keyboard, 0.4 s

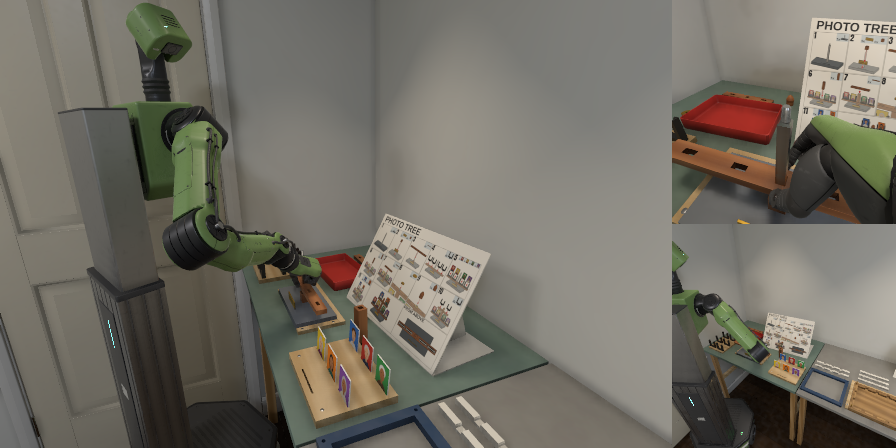R -110 472 1000, -16 87 46, 94 0 33, 13, tips 15 26 124, 15 65 125, 6 45 63, -11 44 55. Base. Camera 558, -1 28 96, 100 3 0

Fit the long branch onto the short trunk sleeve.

> f15 w1 x13
